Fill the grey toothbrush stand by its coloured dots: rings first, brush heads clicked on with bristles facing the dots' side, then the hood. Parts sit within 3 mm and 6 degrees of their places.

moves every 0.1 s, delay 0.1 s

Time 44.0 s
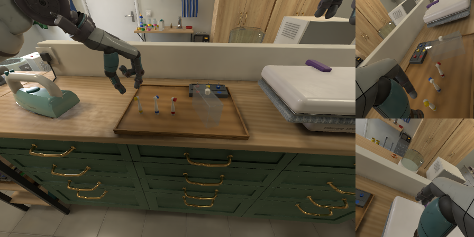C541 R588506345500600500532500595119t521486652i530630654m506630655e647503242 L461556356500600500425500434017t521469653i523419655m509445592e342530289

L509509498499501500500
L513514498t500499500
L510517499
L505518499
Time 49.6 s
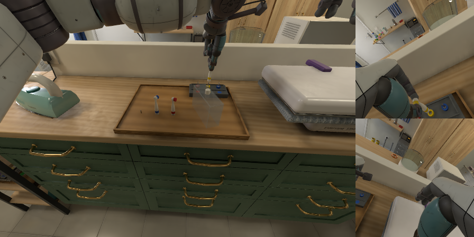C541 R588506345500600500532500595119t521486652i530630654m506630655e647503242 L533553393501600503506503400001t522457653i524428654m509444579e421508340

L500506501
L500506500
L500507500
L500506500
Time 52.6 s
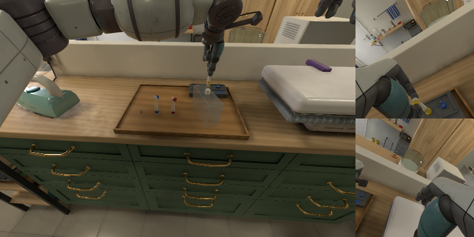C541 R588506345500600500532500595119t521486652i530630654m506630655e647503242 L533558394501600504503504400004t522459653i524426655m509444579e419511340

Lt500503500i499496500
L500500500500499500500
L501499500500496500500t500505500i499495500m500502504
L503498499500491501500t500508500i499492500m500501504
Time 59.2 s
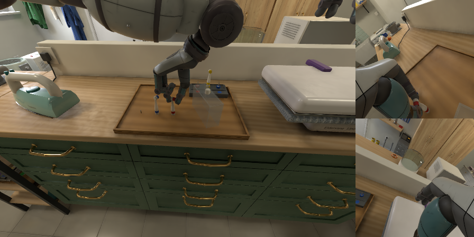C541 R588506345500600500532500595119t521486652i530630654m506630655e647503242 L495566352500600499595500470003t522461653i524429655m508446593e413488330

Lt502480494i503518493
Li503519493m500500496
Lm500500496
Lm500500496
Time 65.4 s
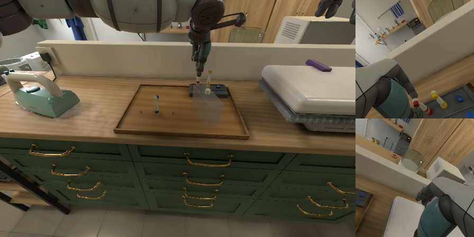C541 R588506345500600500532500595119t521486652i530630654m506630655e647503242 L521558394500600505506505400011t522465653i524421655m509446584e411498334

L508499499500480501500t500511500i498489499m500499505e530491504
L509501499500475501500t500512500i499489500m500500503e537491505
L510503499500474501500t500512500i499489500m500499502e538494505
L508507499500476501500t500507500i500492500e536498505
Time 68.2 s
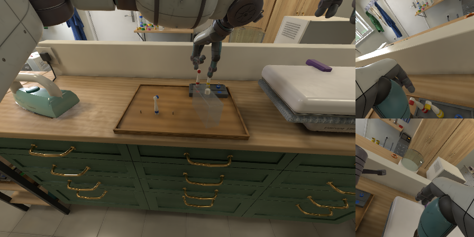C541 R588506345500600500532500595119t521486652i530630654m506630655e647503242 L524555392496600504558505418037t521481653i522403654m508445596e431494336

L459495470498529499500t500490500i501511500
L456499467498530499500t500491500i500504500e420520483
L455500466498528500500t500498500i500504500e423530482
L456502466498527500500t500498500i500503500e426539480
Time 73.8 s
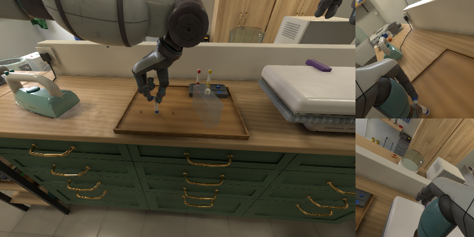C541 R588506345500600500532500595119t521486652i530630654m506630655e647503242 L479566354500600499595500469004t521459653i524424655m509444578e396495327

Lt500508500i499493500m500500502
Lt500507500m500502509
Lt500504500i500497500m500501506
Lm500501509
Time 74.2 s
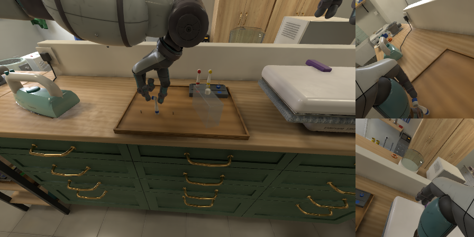C541 R588506345500600500532500595119t521486652i530630654m506630655e647503242 L479566354500600499595500469014t521466653i523418655m509446584e396495327

Lm500500506
Lm500500506
hold
Lm500500502
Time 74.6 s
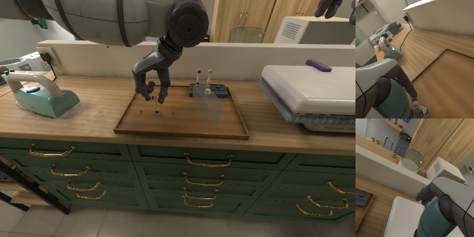C541 R588506345500600500532500595119t521486652i530630654m506630655e647503242 L479566354500600499595500469015t521466653i523417655m509446592e396495327

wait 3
L500489500e501490496
L500480500500502500500e500483492
L500480501501515500500e491486489
L500489501500529500500e480496488
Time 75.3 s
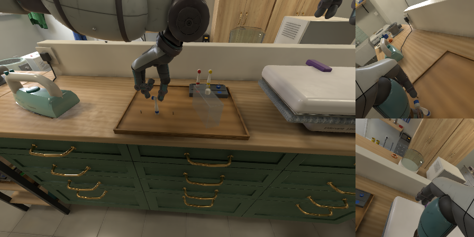C541 R588506345500600500532500595119t521486652i530630654m506630655e647503242 L479562354500600500595500469015t521466653i523417655m509446593e396492325

L499494502500541500500e469506486
L498496503500546500500e459511482
L498498503501549500500e452528483
L499497502501550499500e450544484
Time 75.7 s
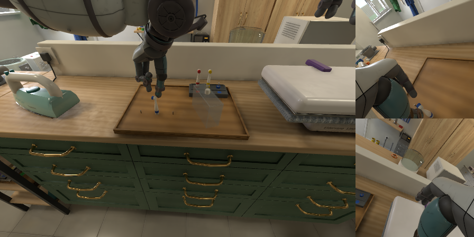C541 R588506345500600500532500595119t521486652i530630654m506630655e647503242 L479559355499600499568500427015t521466653i523417655m509446593e386492320

L499498502500550499500e448554483
L499498502500549499500e451551479
L498498503500549498500
L499497503501549498500
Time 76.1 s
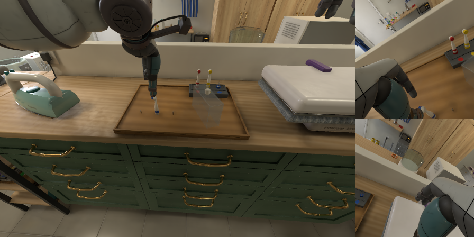C541 R588506345500600500532500595119t521486652i530630654m506630655e647503242 L479558356498600499507499400015t521466653i523417655m509446593e368510314

L499497503501547498500
L499497503500546498500e476517478
L499498503499544498500
L500498503499543498500
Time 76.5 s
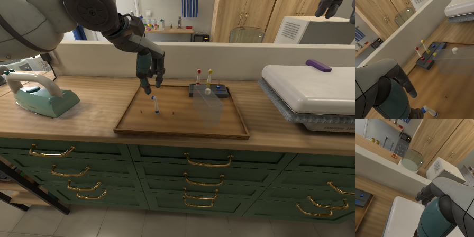C541 R588506345500600500532500595119t521486652i530630654m506630655e647503242 L479557356498600500451499413015t521466653i523417655m509446593e355520305

L500499503500543499500
L500499503500543499500e503506505
L500499503499543499500
L501498503499544499500
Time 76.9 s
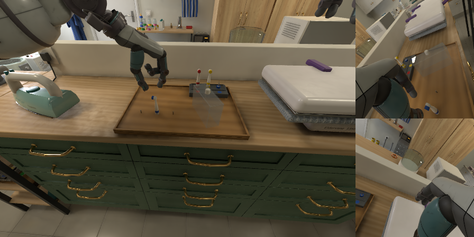C541 R588506345500600500532500595119t521486652i530630654m506630655e647503242 L479556357499600501410499456015t521466653i523417655m509446593e354523304

L501499503499543500500e522501523
L501501503499536500500
L500501502499526500500
L500501500499514500500
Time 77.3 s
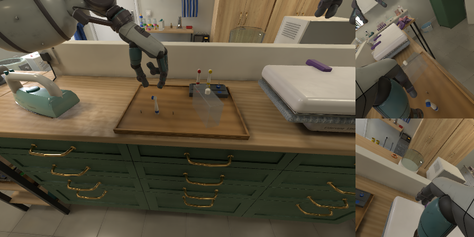C541 R588506345500600500532500595119t521486652i530630654m506630655e647503242 L479555359500600501402500519015t521466653i523417655m509446593e360524311

hold
hold
hold
L503507493499498500500
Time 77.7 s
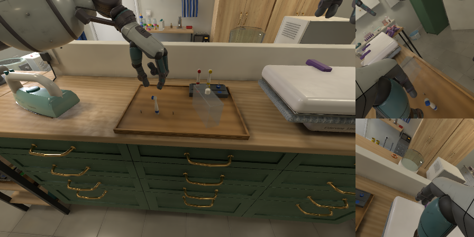C541 R588506345500600500532500595119t521486652i530630654m506630655e647503242 L479555359500600500405500531015t521466653i523417655m509446593e363525314

L505513487499497500500
L504518487500497501500
L502518492
L501519496500499500500e497503496
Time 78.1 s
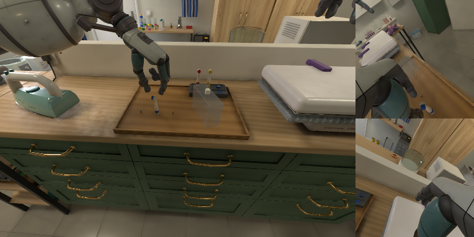C541 R588506345500600500532500595119t521486652i530630654m506630655e647503242 L480559355500600499404500528015t521466653i523417655m509446593e361526312

L500517499
L500511500
hold
hold
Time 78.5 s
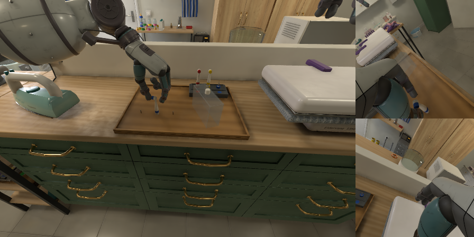C541 R588506345500600500532500595119t521486652i530630654m506630655e647503242 L481566354499600499404500527015t521466653i523417655m509446593e360528312

Lt500499500i500501500
Lt500495500i500505500
hold
Lt500496500i500505500
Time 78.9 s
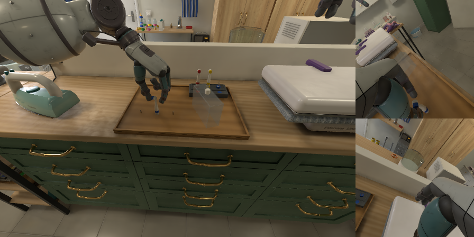C541 R588506345500600500532500595119t521486652i530630654m506630655e647503242 L481566354500600500404500527013t521465653i523419655m509446593e360528312

Lt500496500i501505500
Li501505500
Lt500496500i501505500
Lt500496500i500505500
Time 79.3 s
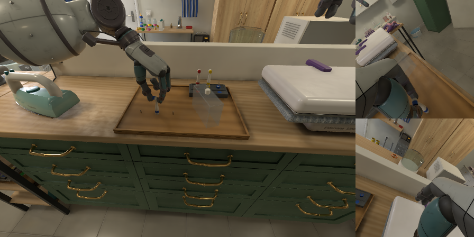C541 R588506345500600500532500595119t521486652i530630654m506630655e647503242 L481566354500600500404500527004t521460653i524425655m509446593e360528312

Lt500497499i500504499
Lt501490497i502510496m500500497
Lt502482494i503517493m500501496
Lt502481493i503518493
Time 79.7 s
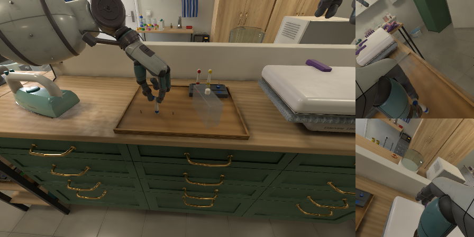C541 R588506345500600500532500595119t521486652i530630654m506630655e647503242 L481566354500600500404500527002t521459653i524428655m509446591e360528312

Lt502481494m500500496
Lm500500496
Lm500500496
Lm500500496
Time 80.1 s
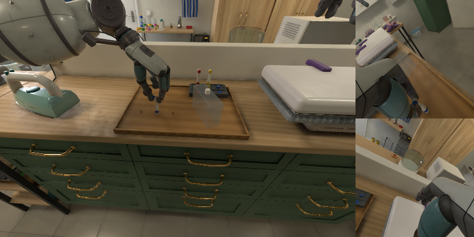C541 R588506345500600500532500595119t521486652i530630654m506630655e647503242 L481566354500600500404500527000t520458653i524428654m509446586e360528312

hold
Lm500500496
L500496500
L500488500t504481494m500499497
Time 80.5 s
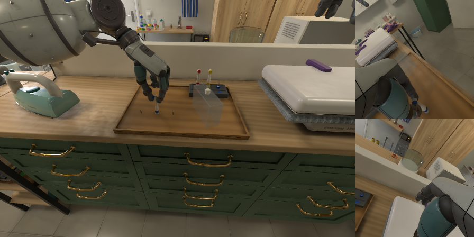C541 R588506345500600500532500595119t521486652i530630654m506630655e647503242 L481566354500600499404500527000t520458653i524428654m509446582e360528312

L500479500500498500500
L500472500500493500500
L502465502500486500500m500499499
L506456504500479500500e500480496
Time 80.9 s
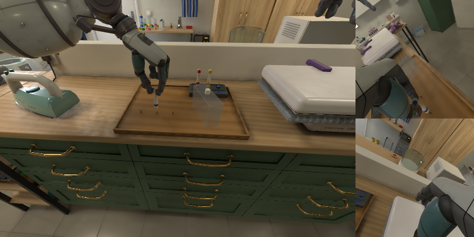C541 R588506345500600500532500595119t521486652i530630654m506630655e647503242 L481557354499600499402500521000t521457653i524428654m509445580e360526311

L515452509500474500500e505475500
L525455514500471500500e514473507
L535466521500468500500e522472513
L543479526501464500500
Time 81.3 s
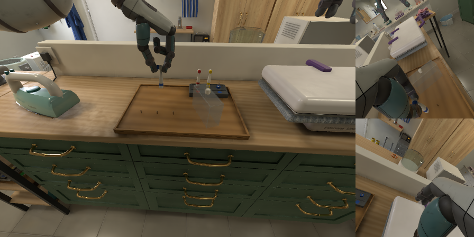C541 R588506345500600500532500595119t521486652i530630654m506630655e647503242 L488539359499600499401499484001t521457653i524428654m509444579e363517312

L547490529501464500500
L549497530501468500500e542485527
L550500531501471500500
L551503531501473500500
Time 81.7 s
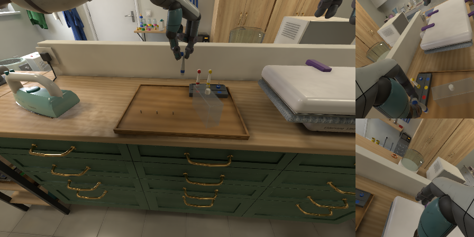C541 R588506345500600500532500595119t521486652i530630654m506630655e647503242 L506535370499600498419498441001t521457653i524428654m509444579e377507321

L551502531502473500500
L551502530502472500500e559477520
L549505529502469500500e563476517
L547509528501464501500e569478515
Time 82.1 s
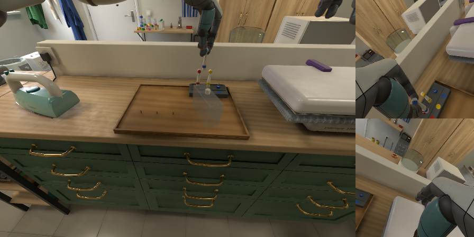C541 R588506345500600500532500595119t521486652i530630654m506630655e647503242 L524535381500600498443498418001t521457653i524428654m509444579e399500330

L543520526501464501500e569485513
L538531523502469501500e560495511
L526537516502477501500e546505510
L513535508501483501500e528508507
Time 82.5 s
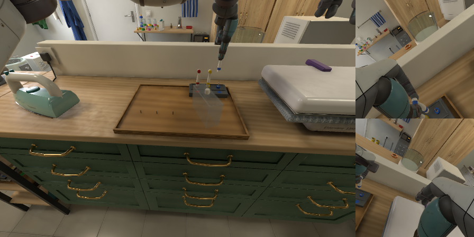C541 R588506345500600500532500595119t521486652i530630654m506630655e647503242 L542544392500600499490499400001t521457653i524428654m509444579e424493335

L503526503501489500500e514506504
L500513500501495500500
hold
hold
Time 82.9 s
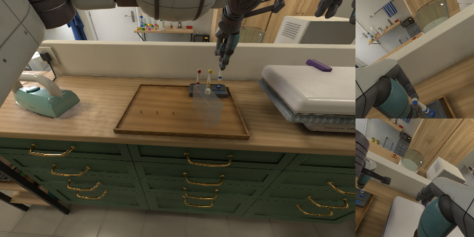C541 R588506345500600500532500595119t521486652i530630654m506630655e647503242 L544552394500600499503499400001t521457653i524428654m509444579e433496337

hold
hold
hold
L500501499501499500500
L501503498503498500500
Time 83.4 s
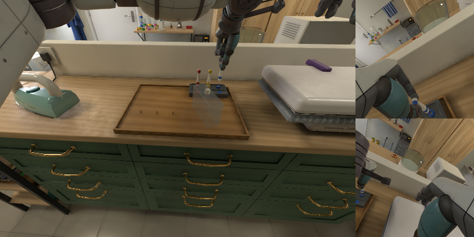C541 R588506345500600500532500595119t521486652i530630654m506630655e647503242 L544552394500600500503500400001t521457653i524428654m509444579e433496337

L501504497504497500500
L501505497503498500500
L501505498502499500500
L501506500
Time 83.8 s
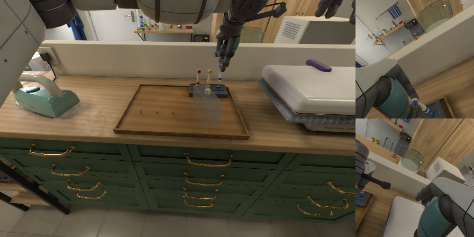C541 R588506345500600500532500595119t521486652i530630654m506630655e647503242 L544553393500600504506504400001t521457653i524428654m509444579e433496337

L500505500
L500505500
L500505500
L500506500
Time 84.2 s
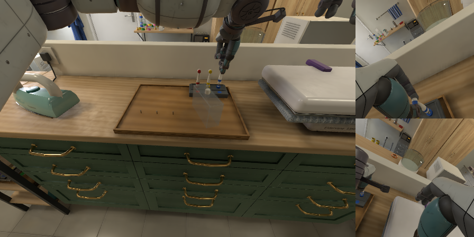C541 R588506345500600500532500595119t521486652i530630654m506630655e647503242 L544555393500600505507505400001t521457653i524428654m509444579e433496338

L500506500
L500508500
L500501501
hold
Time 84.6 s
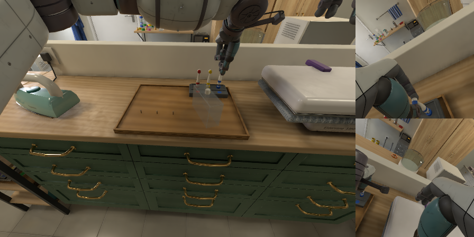C541 R588506345500600500532500595119t521486652i530630654m506630655e647503242 L545557393500600505507505400001t521457653i524428654m509444579e433497338

hold
hold
hold
hold
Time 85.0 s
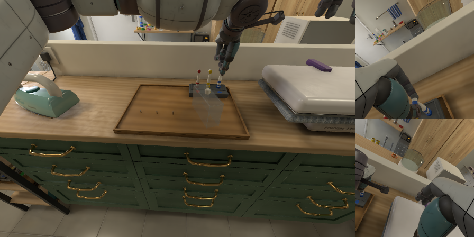C541 R588506345500600500532500595119t521486652i530630654m506630655e647503242 L545557393500600505507505400001t521457653i524428654m509444579e433497338

hold
L500500499t505479493i504520493
L500503499t505478492i504521492
L500506499
L500507500
